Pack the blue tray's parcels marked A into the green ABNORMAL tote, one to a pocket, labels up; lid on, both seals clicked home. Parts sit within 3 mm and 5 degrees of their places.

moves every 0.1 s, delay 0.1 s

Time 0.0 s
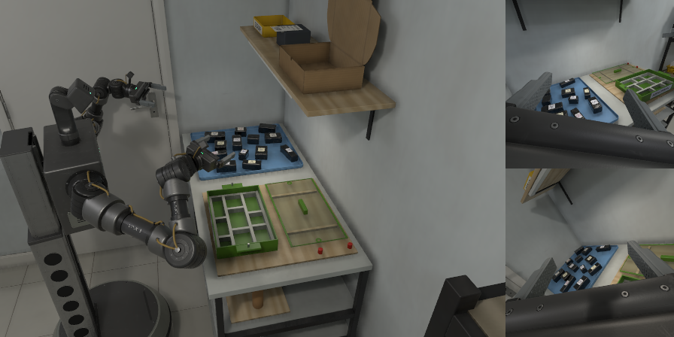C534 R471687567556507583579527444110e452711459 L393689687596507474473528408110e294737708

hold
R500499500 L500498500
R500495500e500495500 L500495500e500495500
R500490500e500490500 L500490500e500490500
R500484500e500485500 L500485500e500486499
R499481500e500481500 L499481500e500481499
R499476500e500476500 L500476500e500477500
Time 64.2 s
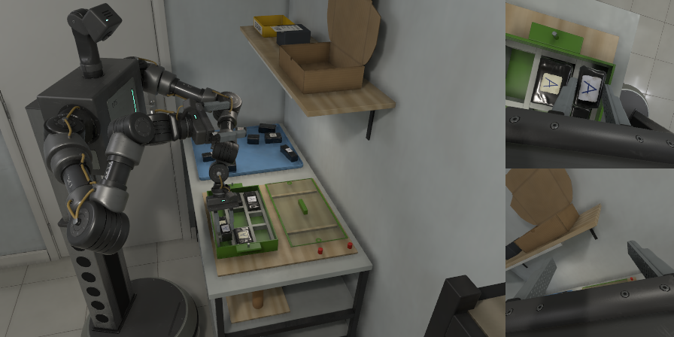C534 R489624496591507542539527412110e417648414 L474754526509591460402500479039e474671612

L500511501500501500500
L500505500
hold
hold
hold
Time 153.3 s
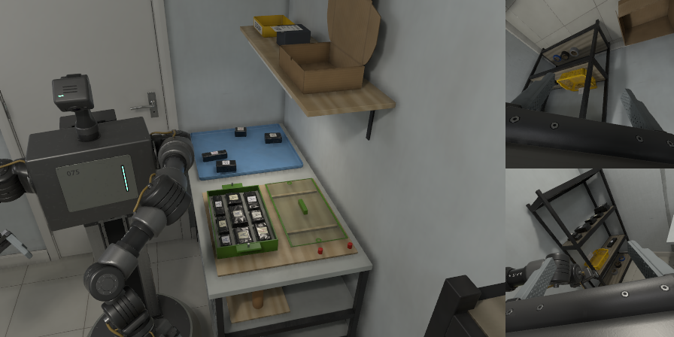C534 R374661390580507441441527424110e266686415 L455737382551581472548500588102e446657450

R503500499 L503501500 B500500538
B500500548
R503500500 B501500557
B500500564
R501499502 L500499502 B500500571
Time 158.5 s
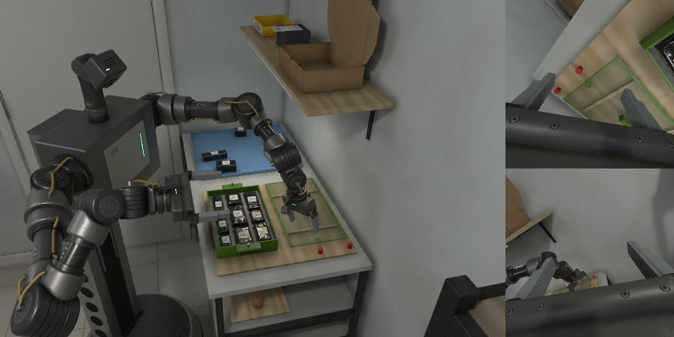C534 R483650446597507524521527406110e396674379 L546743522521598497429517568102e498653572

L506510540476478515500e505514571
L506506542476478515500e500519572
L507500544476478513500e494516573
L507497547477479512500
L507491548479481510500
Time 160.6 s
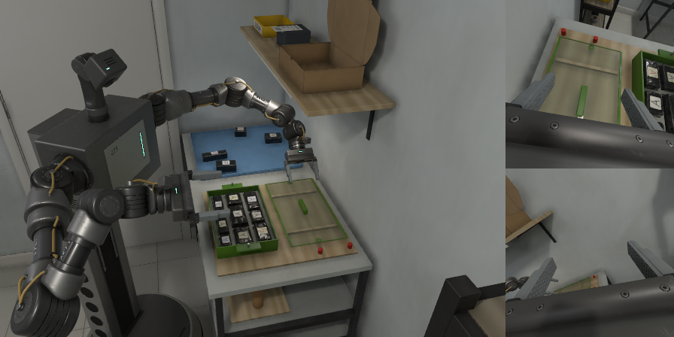C534 R484650447597507524521527406110e396674379 L552736582517564425402500479102e480669651

L500524500500500500461
L500531500
L500533500500500500460
L499532500500500500473
L500527500
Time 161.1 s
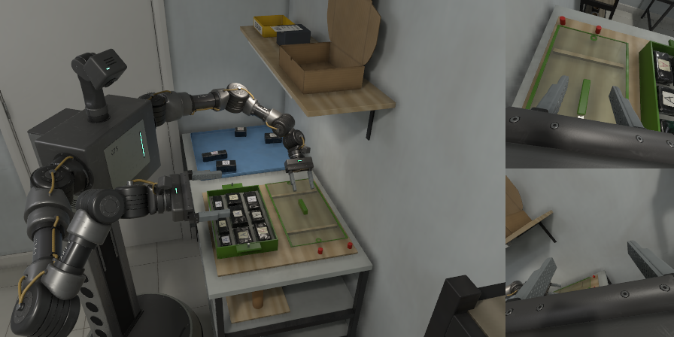C534 R484650447597507524521527406110e396674379 L552749582516564425402500479056e482676648

L500520500
L500513500
hold
hold
L500500500
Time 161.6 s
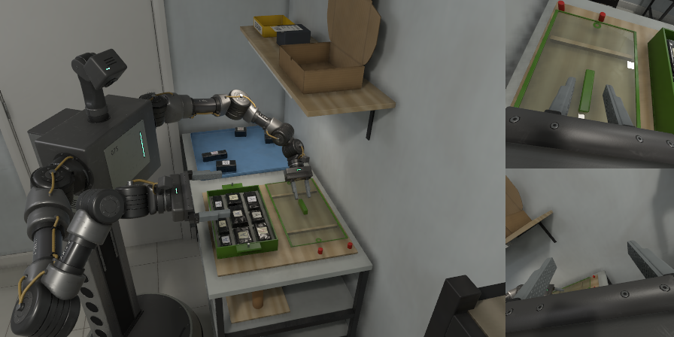C534 R484650447597507524521527406110e396674379 L552758582516564425402500479043e482681645

hold
hold
L500503498
L500507497
L501513494
L501517492501500500500
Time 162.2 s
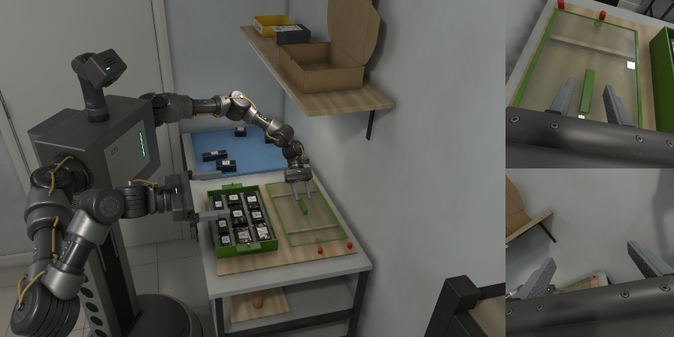C534 R484650447597507524521527406110e396674379 L552760582516564425402500479043e483682644

L501518492
L501515494
L500511496
L500506497
hold
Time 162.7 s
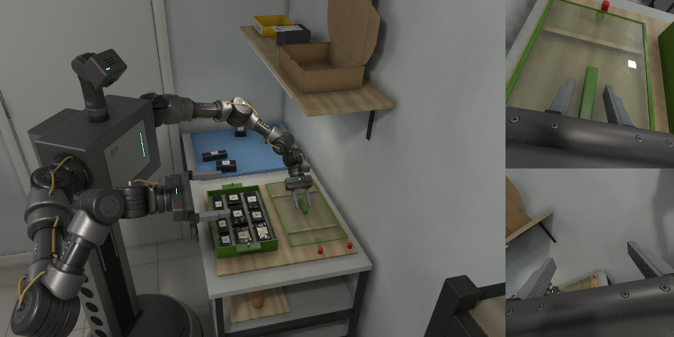C534 R484650447597507524521527406110e396674379 L553768578516565426402500479043e484687639

hold
hold
L500500500500500500464
hold
hold
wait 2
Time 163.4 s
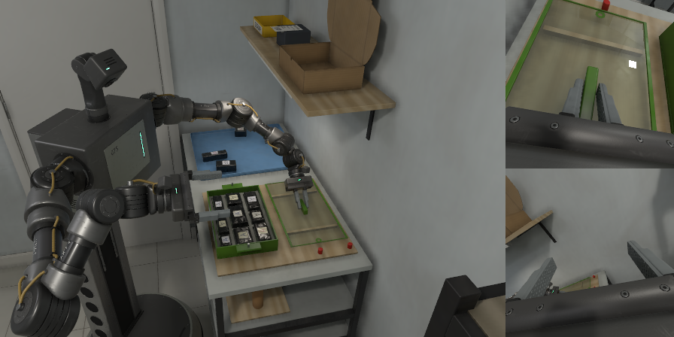C534 R484650447597507524521527406110e396674379 L553768578516565426402500479017e484687639

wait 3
L500496500
L500490500
L500479500
L499470500
L494462499
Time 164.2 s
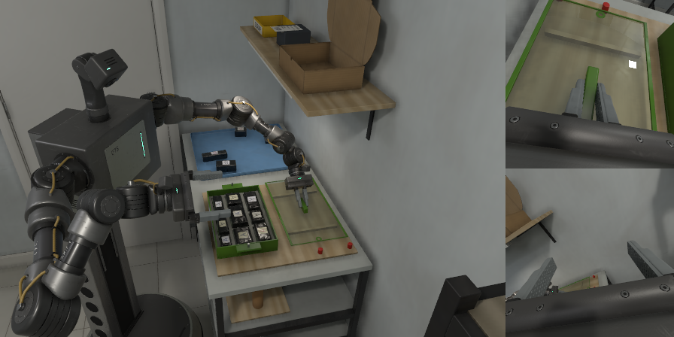C534 R484650447597507524521527406110e396674379 L553765578516565426402500479018e484685640

L488460497
L478464493
L468472491
L458480488
L452485487
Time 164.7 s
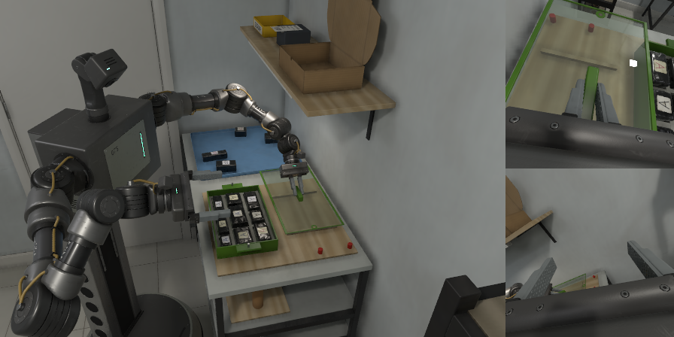C534 R484650447597507524521527406110e396674379 L545748576517565426402500478018e479675651

L448490485
L448492485499502500500e482495519
L448495485e485496515
L448497485e486497513
L448499485
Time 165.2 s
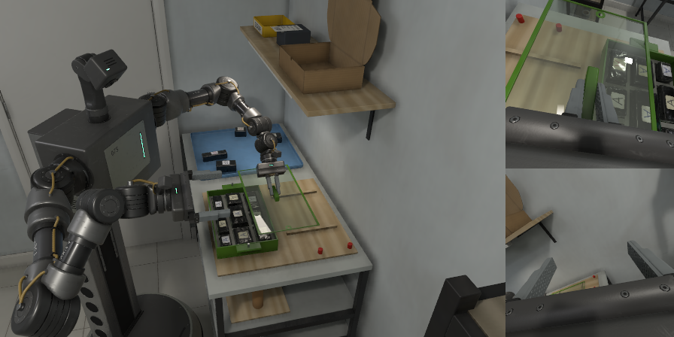C534 R484650447597507524521527406110e396674379 L520744569517565426402501479018e469672662

L448501486
L450505486
L454508487
L462513489
L473515493
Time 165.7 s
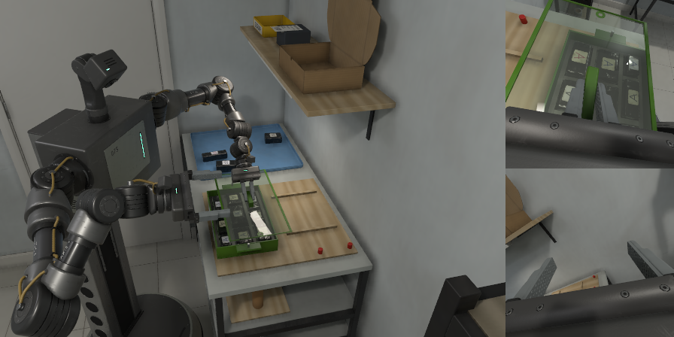C534 R484650447597507524521527406110e396674379 L495746561516565426402501479018e463674666

L484513496
L493509499
L498504500500501500500
hold
hold
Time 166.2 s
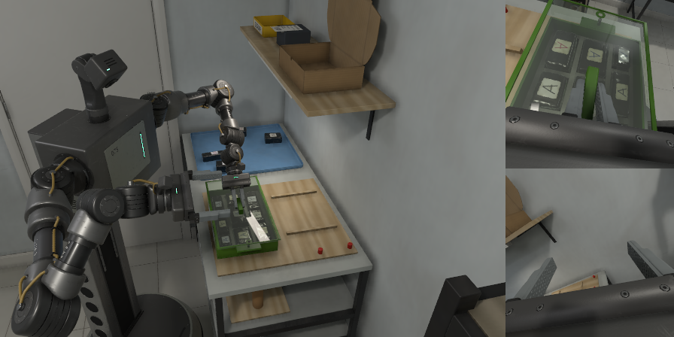C534 R484650447597507524521527406110e396674379 L487752559515565425402500480018e463678666

L500499500
L500500500
L500502501499501500500
L499503501
L499504501
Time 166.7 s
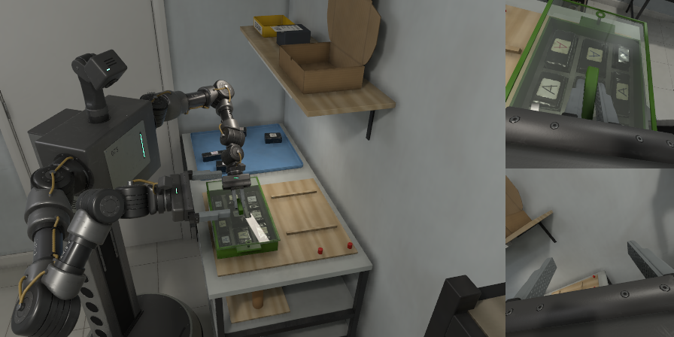C534 R484650447597507524521527406110e396674379 L487753559514564425402500481018e463678666

L499504500
L500504500
L500504500
L500504500
L499505500
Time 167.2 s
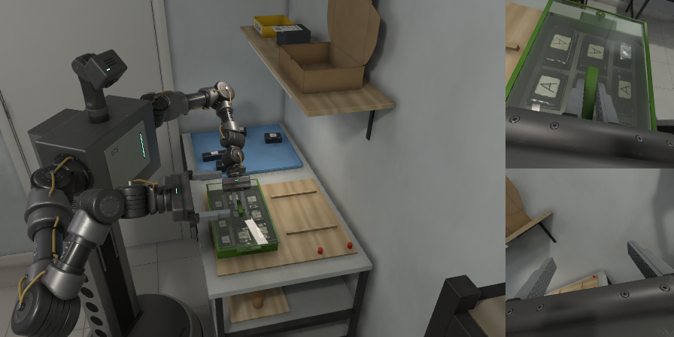C534 R484650447597507524521527406110e396674379 L487755559515564425402500481018e464679665

L499505501
L499505501
L500503500
L500499500
hold
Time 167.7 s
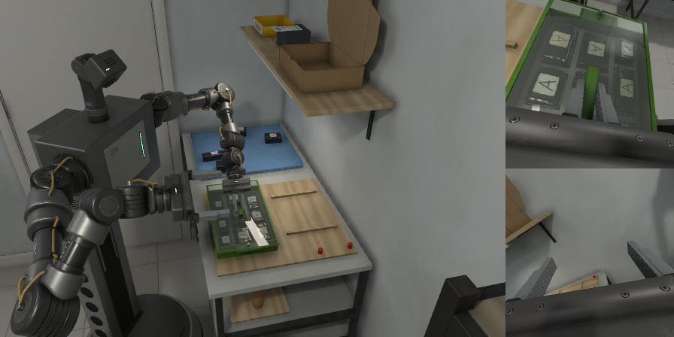C534 R483650447597507524521527406110e396674379 L487757559514565425402500481018e464680665

hold
hold
hold
hold
L499500500500500500516
hold
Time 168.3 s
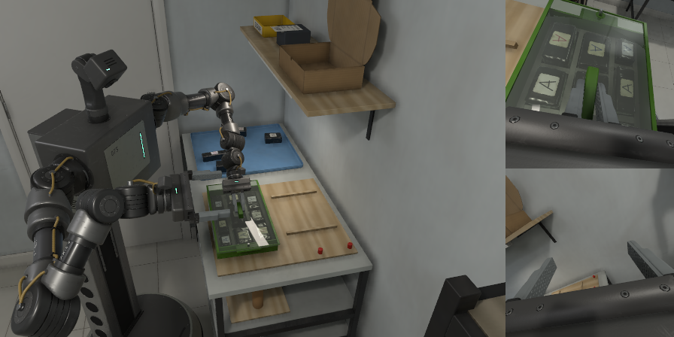C534 R484650447597507524521527406110e396674379 L487757559515564425402500481018e464680665

hold
L500500500
hold
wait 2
L500495500
L500489500
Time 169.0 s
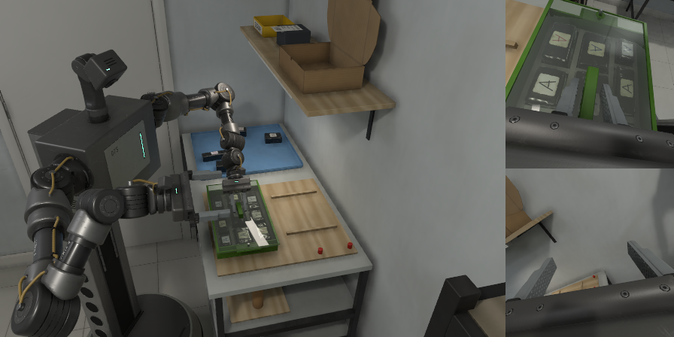C534 R484650447597507524521527406110e396674379 L487757559515564425402500481034e464681665

L500480500
L502472499500499500500
L510463495500496500500
L519460490499493500504
L534465483499488500500
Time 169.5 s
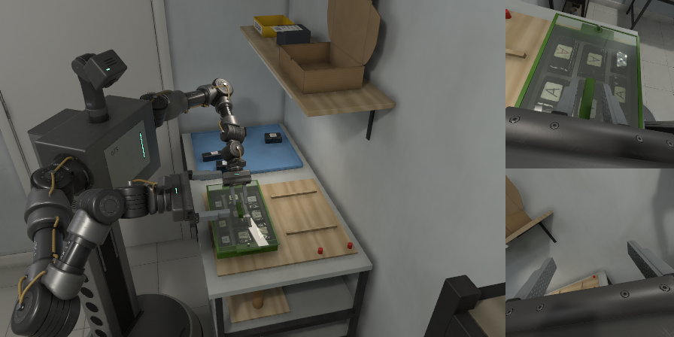C534 R484650447597507524521527406110e396674379 L489746559516564425402500479034e463676667

L548474477499485500506
L559486472499483499500e534498470
L564497469499483499500e537503462
L565506468499483499500e536508458
L564513468499484499500e533513454
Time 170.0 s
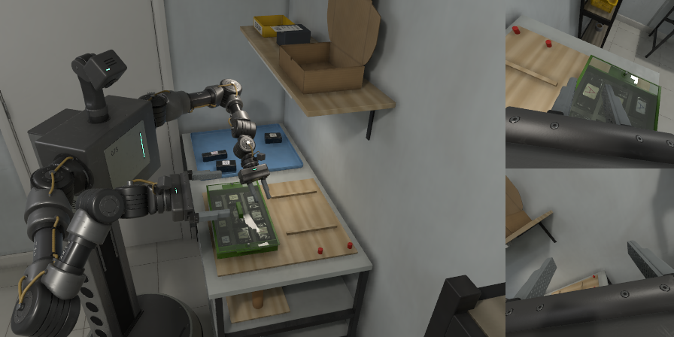C534 R484650447597507524521527406110e396674379 L513735547535563430411500455040e476674655

L562520469499484499500e530516451
L560526469499485499500e526520450
L556533471499486499500e521524449
L554538472499486499500
L545541476500488499500
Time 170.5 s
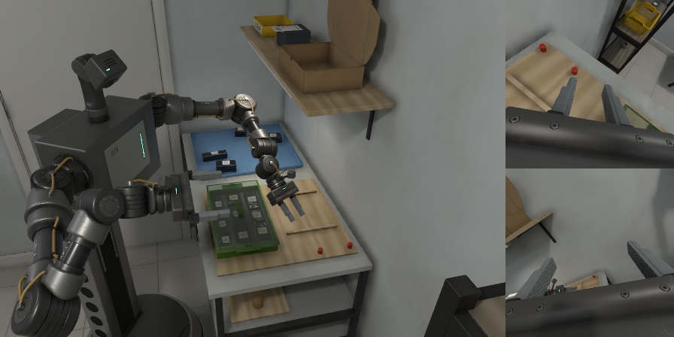C534 R484650447597507524521527406110e396674379 L544745531552561441425499434040e490682631

L535539480500490499500
L523532487500493499500
L513522493500496499500
L505512498
hold
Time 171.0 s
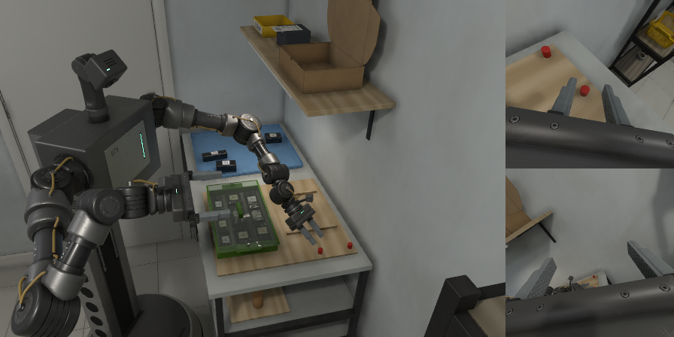C534 R484650446597507524521527406110e396674379 L560761522561560449436499423040e493694611

hold
hold
L501504500
L503508499
L505514497
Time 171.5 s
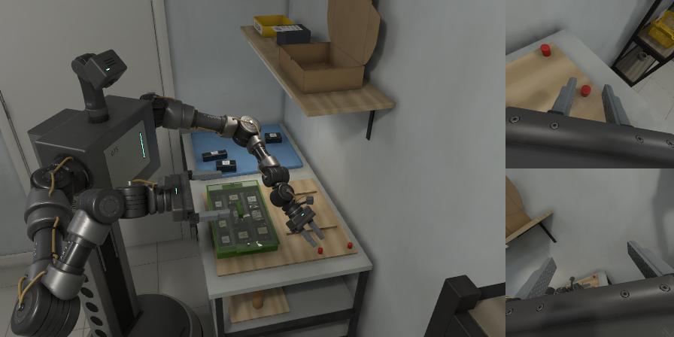C534 R484650447597507524521527406110e396674379 L561763522562560449436500423040e493695610

L506517495500499500500
L506517495
L505514497
L504509498
L502506499
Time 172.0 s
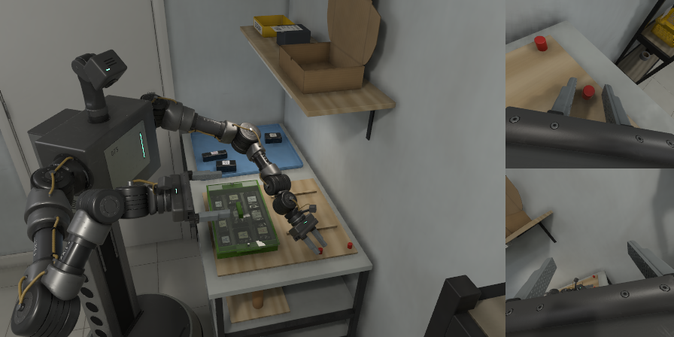C534 R484650446597507524521527406110e396674379 L564771520562560450437500422040e493699605

hold
hold
hold
L500500500500500500468
hold
hold
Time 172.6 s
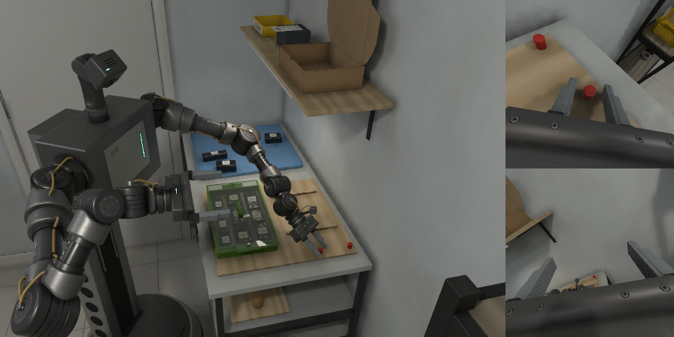C534 R484650447597507524521527406110e396674379 L564772520562560450437500422034e492700603

hold
hold
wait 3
L500496500
L499491500
L495480500500502500500
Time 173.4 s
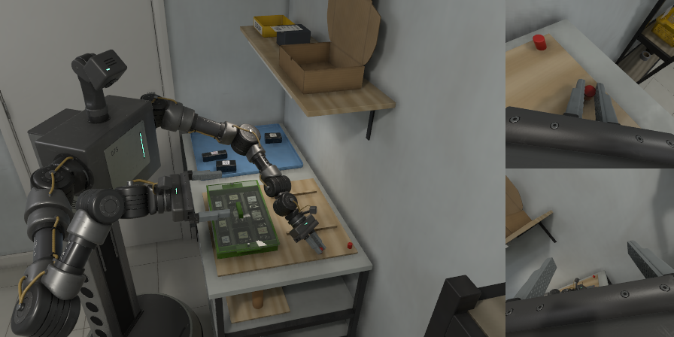C534 R484650447597507524521527406110e396674379 L564771520562560450437500422016e493699604

L488470499500504500500
L477462497500507500500
L464462495500510500500
L452466494500512500500e500478529
L443472494500513500500e499481526
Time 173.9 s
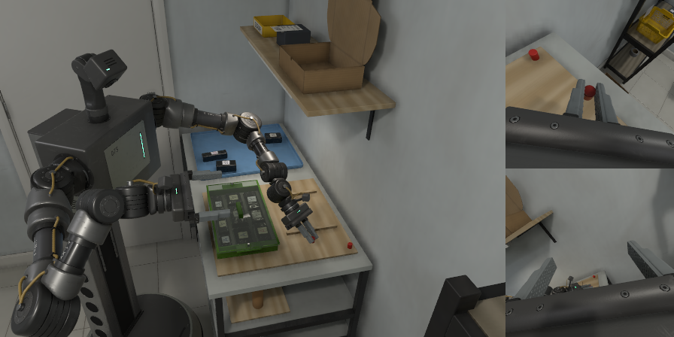C534 R484650447597507524521527406110e396674379 L553755518556560443429500430016e494692613

L437480493500513500500
L434485492500514500500
L432490492500514501500
L432494493500514501500
L436501494500515501500
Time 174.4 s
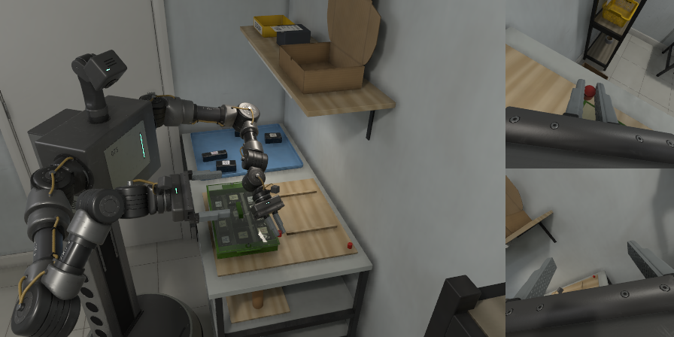C534 R484650447597507524521527406110e396674379 L521746515542560432415501447016e492686624

L441507494500515500500e495509505
L453512495500512500500e496511502
L467515496500509500500e496512500
L482514498e496512500
L493510499499503500500e497507500
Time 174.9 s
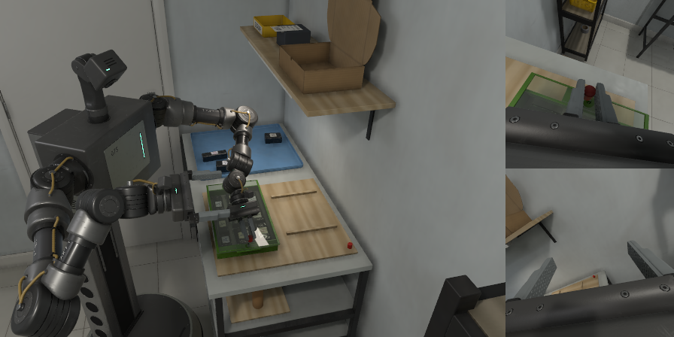C534 R484650447597507524521527406110e396674379 L497751512528560425406501466016e490691626

Le499503500
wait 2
L500500500
hold
L500501500
L501502500501500501500
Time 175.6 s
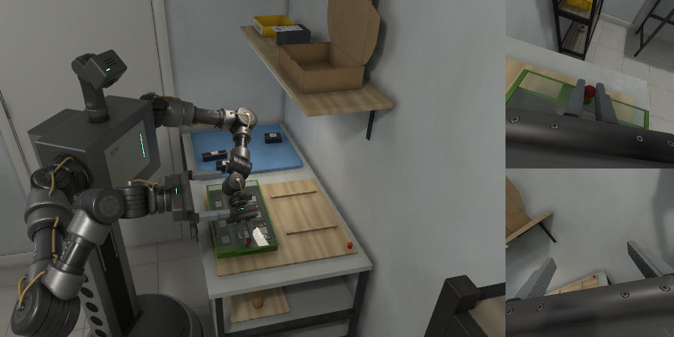C534 R484650447597507524521527406110e396674379 L496753512527560424406501467016e489693626

L501504500
L501504500
L499505500
L499505500
L500506500
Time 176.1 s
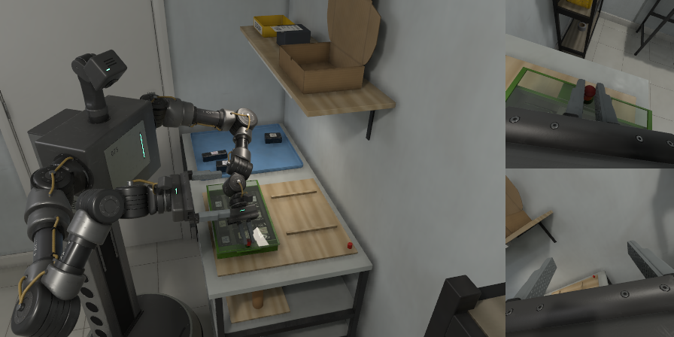C534 R484650447597507524521527406110e396674379 L497755512526561425405500467016e489693625

L500506500
L500504500
hold
L500500500
hold
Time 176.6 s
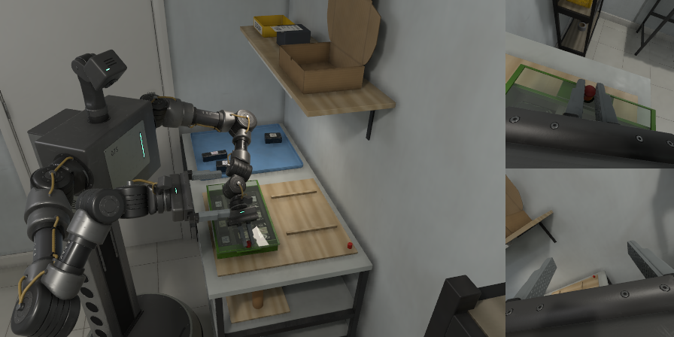C534 R483650447597507524521527406110e396674379 L497757512526561425406500467016e489695625

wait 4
L500501500
L500503499
L500505499
L500507498
L501510497
L501512497
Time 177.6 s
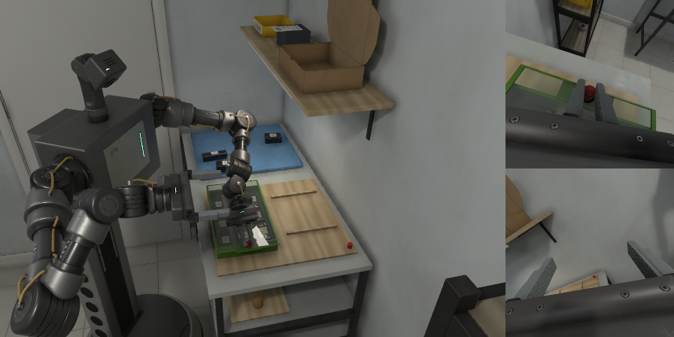C534 R483650447597507524521527406110e396674379 L497757512526560424406500467016e489695625

L501514496
L501516496
L501518495
L502501499500500500500
L501501499501500501500
